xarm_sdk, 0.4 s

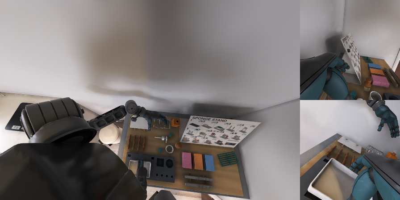R 36 -40 75, -1 15 -99, 73 68 10, 85, tips 15 -3 124, 24 96 125, 6 97 125, -10 42 56. L 297 87 211, -15 -67 -73, -92 36 -15, 96, tips 15 12 123, 21 -106 124, 4 -106 125, -13 -107 122. Base. Camera 197 45 887, 25 30 -92, 77 -64 0
right.set_servo_cartesian([35.8, -40.2, 74.8, 174.2, -6.5, 133.8])
right.set_gripper_position(749)
right.move_thumb(14.9, -3.3, 124.2)
right.move_index(23.9, 96.0, 125.1)
right.move_middle(6.1, 96.6, 125.3)
right.move_ring(-10.0, 42.3, 55.9)
left.set_servo_cartesian([296.8, 86.7, 211.3, -168.6, -42.0, -119.1])
left.set_gripper_position(850)
left.move_thumb(15.1, 12.0, 123.1)
left.move_index(21.1, -105.7, 124.2)
left.move_middle(4.0, -106.2, 125.3)
left.move_ring(-12.5, -106.9, 121.5)
base.move(0.0, 0.0, 0.0)

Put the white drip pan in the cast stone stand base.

right.set_servo_cartesian([35.3, -40.3, 70.6, 175.2, -6.4, 133.9])
right.set_gripper_position(621)
right.move_thumb(15.8, 18.4, 125.1)
right.move_index(23.1, 83.1, 126.1)
right.move_middle(6.1, 86.8, 125.2)
right.move_ring(-9.9, 42.3, 55.8)
left.set_servo_cartesian([296.8, 86.8, 211.3, -168.6, -42.0, -119.1])
